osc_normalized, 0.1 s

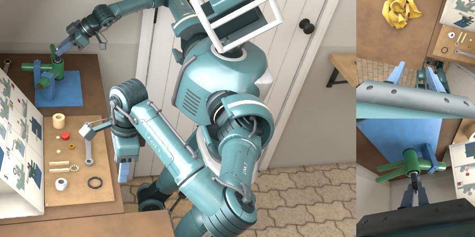R 478 -409 164, 72 0 -69, -1 100 0, 12. L 356 280 294, 0 0 -100, 1 -100 0, 56. Base. Camera 496 950 1040, -27 -72 -64, -96 22 16

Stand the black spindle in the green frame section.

[0.001, -0.002, -0.016, 0.000, 0.000, 0.000, 1.00, 0.000, 0.000, 0.000, 0.000, 0.000, 0.000, -0.01, 0.000, 0.000, 0.000]
